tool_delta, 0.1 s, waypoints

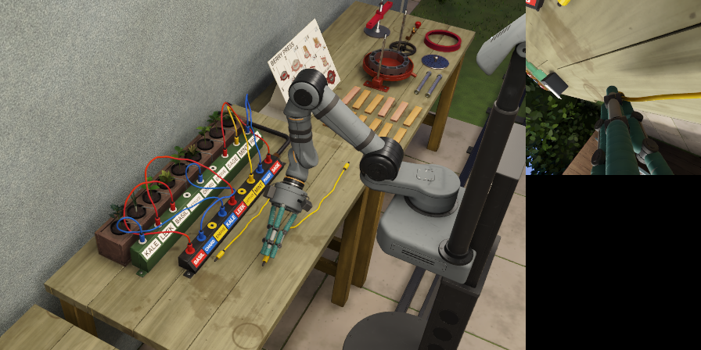R 60 1352 1219, -33 63 -70, 15 77 62, 16. Base. Camera 1417, 2 66 76, 100 -3 0

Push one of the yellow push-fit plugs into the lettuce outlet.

R552513432462491467491 B500500500
